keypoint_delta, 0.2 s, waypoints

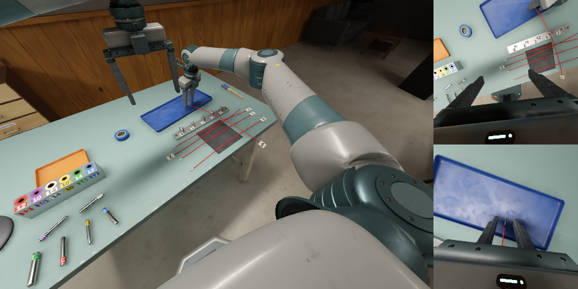R -163 484 730, -22 97 13, 52 0 85, 45. L -191 248 419, 0 100 0, 87 0 49, 128. Camera 525, 0 76 65, 100 0 0

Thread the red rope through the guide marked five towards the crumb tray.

R511451494495501490506501509 L500500499501499501501500501
